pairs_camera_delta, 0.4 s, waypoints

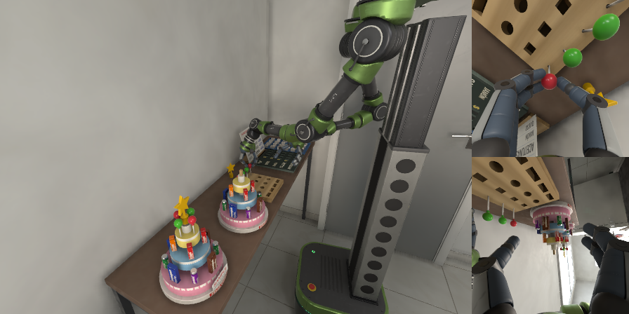R 260 11 1157, -58 78 -25, 67 28 -68, 100, tips 0 -59 146, 12 58 147, -12 58 147. L 80 45 1299, 12 91 40, -98 17 -10, 15, tips 0 17 145, 12 -16 147, -12 -16 147. Base. Camera 1514, -5 -90 -42

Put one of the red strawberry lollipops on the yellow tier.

R: position x=+0 y=+0 z=+0 grip=+1 thumb thumb_x=+0 thumb_y=-1 thumb_z=+0 index index_x=+0 index_y=+0 index_z=+0 middle middle_x=+0 middle_y=+0 middle_z=+0 | L: position x=-3 y=-56 z=-27 grip=-15 thumb thumb_x=+0 thumb_y=-7 thumb_z=-2 index index_x=+0 index_y=+5 index_z=-1 middle middle_x=+0 middle_y=+5 middle_z=-2 | base forward=+0 left=+0 turn_left=+0.0
